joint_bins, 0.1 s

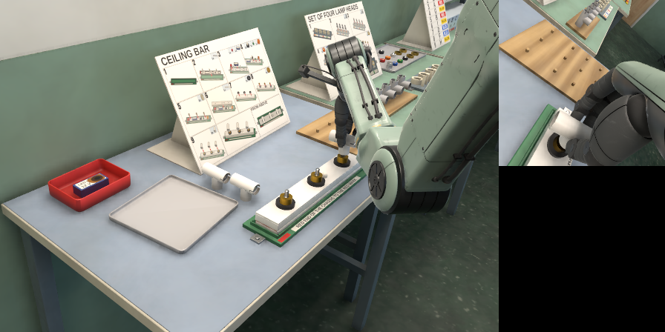R joints 47 17 92 -26 -82 43, 430 -481 115, 0 0 -100, -4 -100 0, 22, tips 19 33 148, 31 74 150, 8 75 149, -13 51 67. Torso joints 729. Base. Camera 57 527 624, 47 -73 -50, -82 -57 7

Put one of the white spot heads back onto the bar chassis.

128 128 127 128 129 128 15 128 128 128 128 128 128 128 128 128 128 128 128 128 128 128 128
